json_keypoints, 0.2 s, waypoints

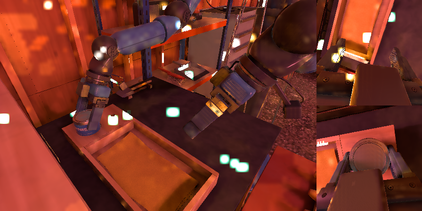R 775 -217 76, 50 0 -87, 1 -100 0, 71. L 649 105 175, 29 -46 -84, -96 -14 -26, 94. Base. Camera 923 248 416, -59 -59 -56, -70 72 -2
{"right": {"points": [715.0, -217.7, 180.0, 774.7, -171.8, 76.1, 775.3, -262.6, 76.1]}, "left": {"points": [613.5, 159.7, 275.7, 594.5, 96.8, 160.4, 703.2, 113.2, 189.5]}, "base": [0.0, 0.0, 0.000]}

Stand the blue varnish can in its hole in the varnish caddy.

{"right": {"points": [714.0, -217.2, 175.5, 773.8, -176.2, 71.6, 774.3, -257.2, 71.6]}, "left": {"points": [613.1, 159.8, 276.0, 594.1, 96.9, 160.6, 702.8, 113.3, 189.8]}, "base": [0.1, 0.1, 0.000]}
